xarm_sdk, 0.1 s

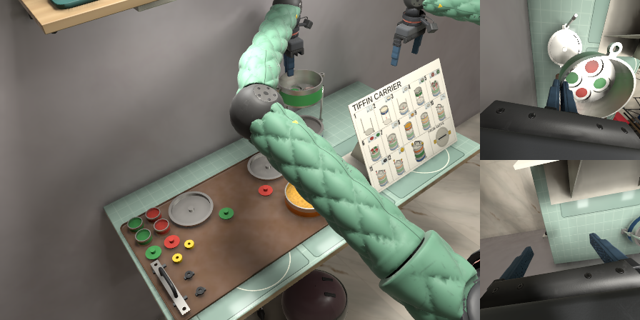R 732 -520 240, 0 0 -100, 1 100 0, 110. L 897 -118 280, -6 1 -100, -97 25 6, 5. Base. Camera 65 690 946, 61 -42 -67, -62 -78 -8
right.set_servo_cartesian([732.3, -520.4, 240.1, 180.0, -0.2, 179.6])
right.set_gripper_position(850)
left.set_servo_cartesian([896.9, -117.9, 280.4, 176.3, -0.4, -104.5])
left.set_gripper_position(36)
base.move(0.0, 0.0, 0.0)

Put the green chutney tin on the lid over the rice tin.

right.set_servo_cartesian([732.3, -520.3, 239.9, 179.9, -0.2, 179.6])
left.set_servo_cartesian([919.8, -153.7, 279.3, 176.1, 0.1, -97.5])
left.set_gripper_position(0)
